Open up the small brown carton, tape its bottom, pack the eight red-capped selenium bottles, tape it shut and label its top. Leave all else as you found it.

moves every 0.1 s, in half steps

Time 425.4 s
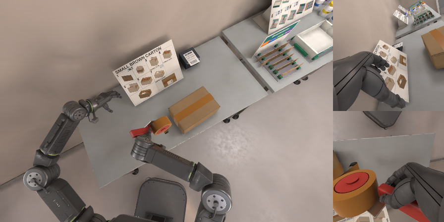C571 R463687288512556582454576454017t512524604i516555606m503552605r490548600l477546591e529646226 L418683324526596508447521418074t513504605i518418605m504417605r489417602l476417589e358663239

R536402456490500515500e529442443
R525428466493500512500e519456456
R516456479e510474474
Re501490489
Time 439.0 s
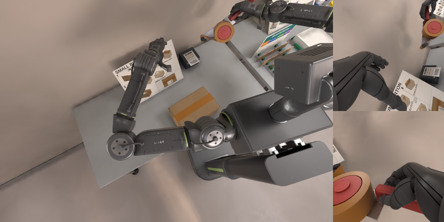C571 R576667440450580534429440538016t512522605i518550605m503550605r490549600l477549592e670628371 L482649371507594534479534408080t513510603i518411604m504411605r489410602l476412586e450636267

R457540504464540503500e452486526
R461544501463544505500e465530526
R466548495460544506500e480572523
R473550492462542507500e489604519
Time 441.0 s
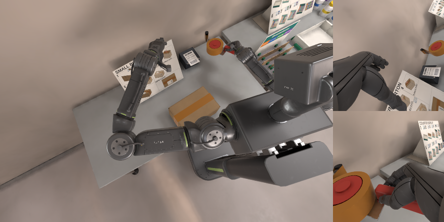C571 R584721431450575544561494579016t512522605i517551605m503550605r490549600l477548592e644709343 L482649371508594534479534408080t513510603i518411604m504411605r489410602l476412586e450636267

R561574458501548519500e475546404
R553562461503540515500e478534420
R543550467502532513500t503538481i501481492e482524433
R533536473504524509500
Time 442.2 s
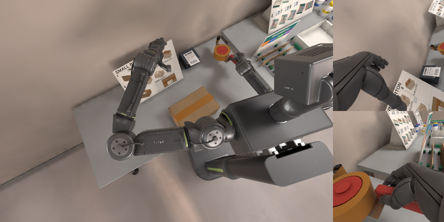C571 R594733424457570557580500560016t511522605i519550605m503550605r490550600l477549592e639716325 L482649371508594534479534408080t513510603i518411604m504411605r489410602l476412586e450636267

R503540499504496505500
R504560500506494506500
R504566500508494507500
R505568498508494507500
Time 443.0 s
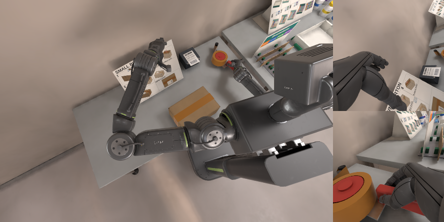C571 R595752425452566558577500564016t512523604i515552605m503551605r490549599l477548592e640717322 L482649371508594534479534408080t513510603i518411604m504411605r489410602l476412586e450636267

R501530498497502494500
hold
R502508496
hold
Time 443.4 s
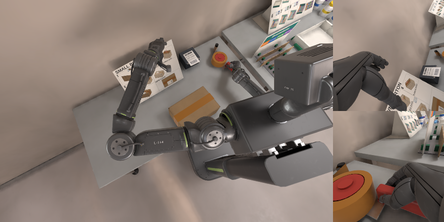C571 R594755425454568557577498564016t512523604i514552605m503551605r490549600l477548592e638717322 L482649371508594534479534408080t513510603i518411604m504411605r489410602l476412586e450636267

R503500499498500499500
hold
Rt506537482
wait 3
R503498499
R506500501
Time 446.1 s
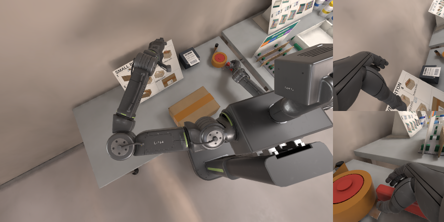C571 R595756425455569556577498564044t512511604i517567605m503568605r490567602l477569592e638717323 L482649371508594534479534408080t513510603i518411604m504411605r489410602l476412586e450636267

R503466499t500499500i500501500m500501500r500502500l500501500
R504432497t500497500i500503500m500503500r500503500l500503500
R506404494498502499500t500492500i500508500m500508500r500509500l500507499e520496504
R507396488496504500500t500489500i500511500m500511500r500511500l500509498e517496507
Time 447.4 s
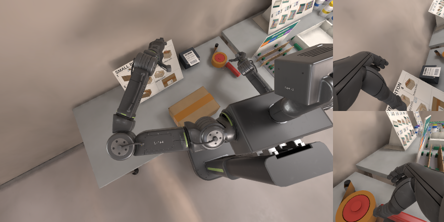C571 R596731423457571555579500561068t512499604i517579605m503579605r490579603l477579590e641716324 L482649371508594534479534408080t513510603i518411604m504411605r489410602l476412586e450636267

R472478494512484486500t500510500i500492500m500491500r500493500l500491502
R442458489523466474500t500514500i500489500m500488500r500489500l500488501
R417448484534452462500t500511500i500489500m500488500r500489500l500497500
R405446482539444458500t500505500i500496500m500495500r500494500e519490528
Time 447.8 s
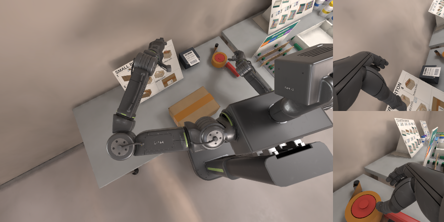C571 R591728422458571556573490568047t512510604i517570605m503570605r490571603l477568593e642715325 L482649371508594534479534408080t513510603i518411604m504411605r489410602l476412586e450636267

R400454479540440456500t500503500i500495500m500496500r500495500l500499499e520488534
R399462481540438456500t501508499i500495499e519484540
R399474481541438454500t501500500i500498500l499500500e515484540
R399484481543438455500t501506500i500496500m500498500l499499500e510482544
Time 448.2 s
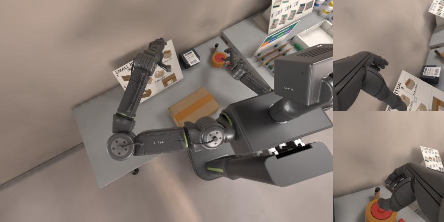C571 R576721420457570558544460581035t513517604i517563605m503564605r490565603l477567592e644714331 L482649371508594534479534408080t513510603i518411604m504411605r489410602l476412586e450636267

R398496478543438455500t500498500i500501500m500499500l500499500e505482546
R400506479540438456500t499498500
R399518481540438456500i500501500m500501500
R399528481541438454500
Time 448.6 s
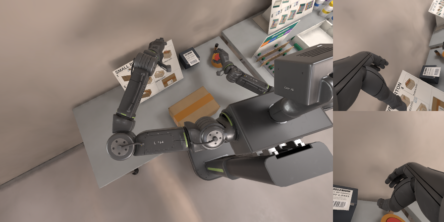C571 R558721417455568559500435576036t513515604i517564605m503563605r490565603l477566592e644711338 L482649371508594534479534408080t513510603i518411604m504411605r489410602l476412586e450636267

R399538481541438454500
R403544481539440458500e469482549
R430536487529456468500
R461524492
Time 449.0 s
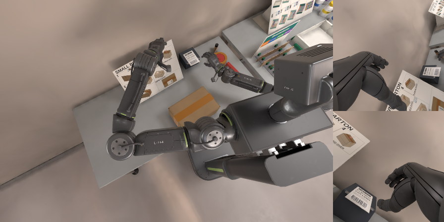C571 R544726415454566559467426558036t512515604i517563605m503564605r490565603l477566592e640709344 L482649371508594534479534408080t513510603i518411604m504411605r489410602l476412586e450636267

hold
hold
hold
R503498499500498500500
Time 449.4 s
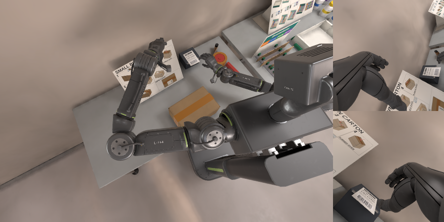C571 R541728414453566558458425551036t512515604i517563605m503564605r490565603l477566592e639708345 L482649371508594534479534408080t513510603i518411604m504411605r489410602l476412586e450636267

hold
hold
R494530506
R486562513
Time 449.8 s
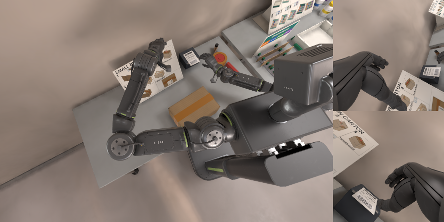C571 R541728415453566558458425551036t512515604i517563605m503564605r490565603l477566592e639708345 L482649371508594534479534408080t513510603i518411604m504411605r489410602l476412586e450636267

R479592518e431526467
R474600518500498500500e426516480
R476580519
R477550522
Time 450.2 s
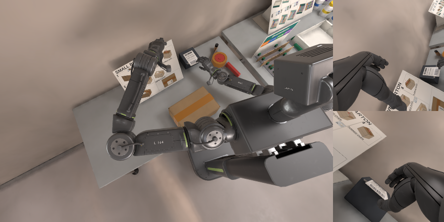C571 R537740418452566558458425551037t512515604i517563605m503564605r490565603l477566592e629711342 L482649371508594534479534408080t513510603i518411604m504411605r489410602l476412586e450636267

R481522526
R480508528
R481504531
R480502528
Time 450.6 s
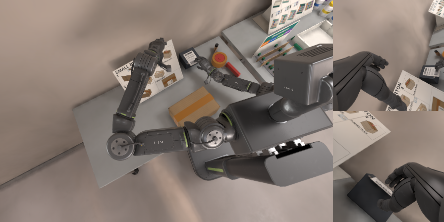C571 R533745422452566558458425550037t512515604i517563605m503564605r490565603l477566592e623709346 L482649371508594534479534408080t513510603i518411604m504411605r489410602l476412586e450636267

R487500520
hold
hold
hold
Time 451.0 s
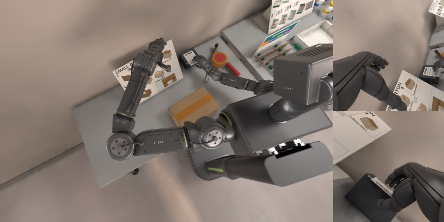C571 R532745425452566558457425551037t512515604i517563605m503564605r490565603l477566592e621707349 L482649371508594534479534408080t513510603i518411604m504411605r489410602l476412586e450636267

hold
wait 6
Rt500505500i500495500m500495500r500494500l500496500
R503496499
Ri500495500m500495500r500494500l500496500
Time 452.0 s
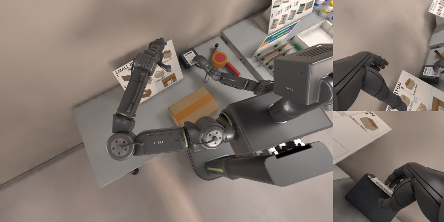C571 R531745425452566558457425551030t512518604i517560605m503561605r490560603l477563592e621707349 L482649371508594534479534408080t513510603i518411604m504411605r489410602l476412586e450636267

Rt500503500i500495500m500495500r500494500l500496500
Rt500503500i500495500m500495500r500494500l500495500
Ri500495500m500495500r500494500
Rt500503500i500495500m500495500r500494500l500495500
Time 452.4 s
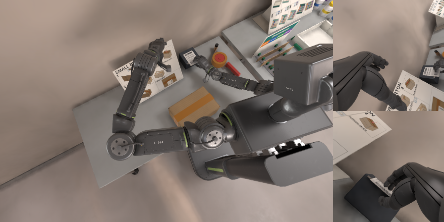C571 R532745425452566558457425551022t512521604i517555605m503556605r490554603l477559592e621707349 L482649371508594534479534408080t513510603i518411604m504411605r489410602l476412586e450636267

Rt500503500i500495500m500495500r500494500l500495500
Rt500504500i500495500m500495500r500494499l500495500
Rt500504500i500495500m500495500r500494499l500495500
Rt500504500i500495500m500495500r500494500l500495500
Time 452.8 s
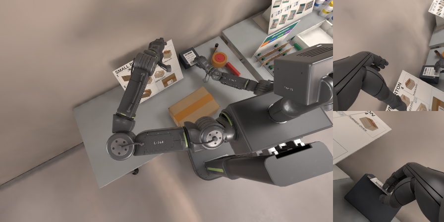C571 R532745425452566558457425551012t513524604i517549605m503550605r490547602l477553592e621707349 L482649371508594534479534408080t513510603i518411604m504411605r489410602l476412586e450636267

Rt500504500i500494500m500495500l500495500
Rt500504501i500499500m500500499r499500500l500495500
Rt500505500m500501499r500501499l500495500
Rt500504499i500495498m500497499r500498499l500493500
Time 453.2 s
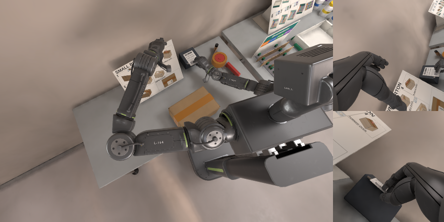C571 R532745425452566558457425550006t513528605i517546606m503547605r489544603l477547592e621707349 L482649371508594534479534408080t513510603i518411604m504411605r489410602l476412586e450636267

Rt501507497i500491497m500496499r500498499l500494500
Rt501508497i500489497m500494499
Rt501510496r500498499
Rt501511496i499491497
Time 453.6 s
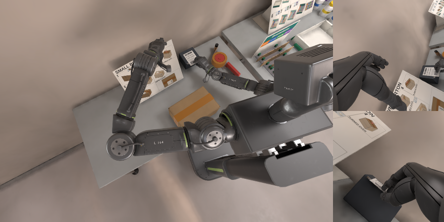C571 R531744425452566558458425550004t513529604i518544606m503546605r489543602l477541592e621707349 L482649371508594534479534408080t513510603i518411604m504411605r489410602l476412586e450636267

Rt501512496m501495498
R501504498498500499500t501512496i498490496m501494497
Rt501513496i498489496
Rt501514495m500493497
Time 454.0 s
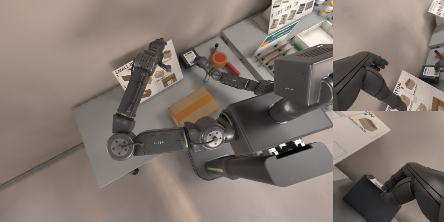C571 R532744425452566558458425550002t513530604i517544606m504546606r489542601l477540592e621707349 L482649371508594534479534408080t513510603i518411604m504411605r489410602l476412586e450636267

Rt501515494i499488495r501499500
R503502495
R508500489t502517493i500487494m501492496r501498499
R512496482
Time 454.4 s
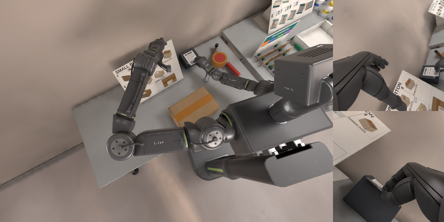C571 R531744425452566558458425550000t512532603i516545606m503546606r490542602l477540592e621708348 L482649371508594534479534408080t513510603i518411604m504411605r489410602l476412586e450636267

R516494475
R519492469t502513495i499484493m500490495
R522488464
R518478471
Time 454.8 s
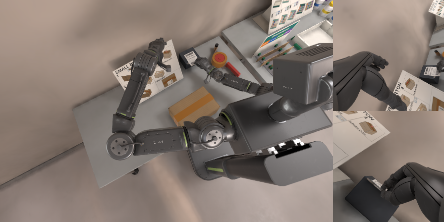C571 R533743421452566558458425551000t513532604i521541605m504542604r490541601l477540592e624710344 L482649370508594534479534408080t513510603i518411604m504411605r489410602l476412586e450636267

R514464478t501516493i496490495m500496498r500501500
R510450485
R510440485t503517493i496494497
R511434483
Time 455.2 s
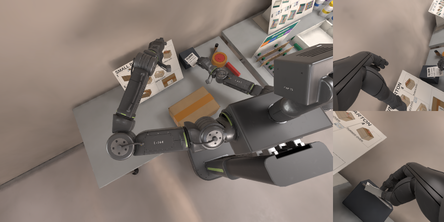C571 R535737419452566557457425551000t512532603i520539604m504542604r490542601l477540592e628712341 L482649371508594533479534408080t513510603i518411604m504411605r489410602l476412586e450636267

R512434482
R511436481t504517493i497491496m500495498e541480534
R510436482e536478534
R508448486e529480530
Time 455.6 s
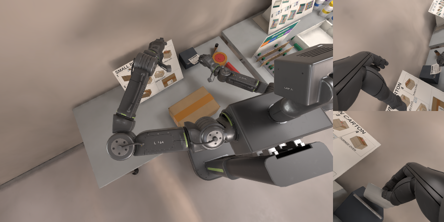C571 R536727416452566558457425551000t512533603i515541605m503541604r490542601l477540592e635709346 L482649371508594534479534408080t513510603i518411604m504411605r489410602l476412586e450636267

R507464492
R506482494
hold
hold
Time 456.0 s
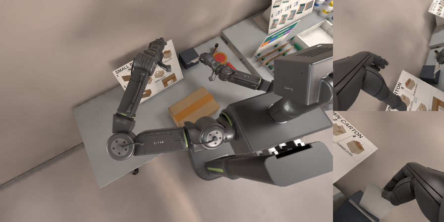C571 R537723415452566557457425551000t512533603i514541605m503541604r490542601l477540592e637707348 L482649371508594534479534408080t513510603i518411604m504411605r489410602l476412586e450636267

Ri502488495
hold
R505478491501490503500
R508440477502474508500
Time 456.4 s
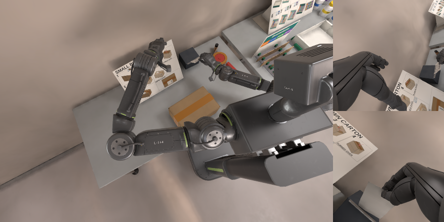C571 R537722415452566557457425551000t513533603i517541605m503541604r490542601l477540592e638707348 L482649371508594534479534408080t513510603i518411604m504411605r489410602l476412586e450636267

R513412455503456511500
R519404431504442514500
R524414410505434516500
R524430393504430518500
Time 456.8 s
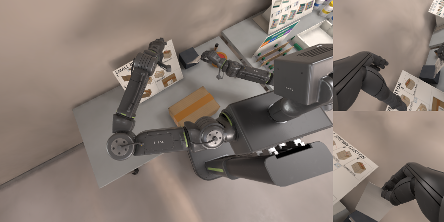C571 R538709406435562544451421537000t513533603i517541605m503541604r490542601l477540592e649700353 L482649371508594534479534408080t513510603i518411604m504411605r489410602l476412586e450636267

R523444383504428518500
R521454377504428518500
R522462373504428518500
R520470372504428518500e523502478
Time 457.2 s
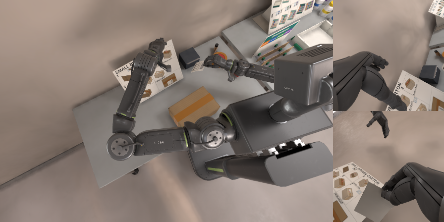C571 R540701388418554519448416517000t513533603i517541605m503541604r490542601l477540592e658697352 L482649371508594534479534408080t513510603i518411604m504411605r489410602l476412586e450636267

R517478368504428518500e511508479
R514484366504428518500e499512486
R509490366504428518500
R507496367504428518500
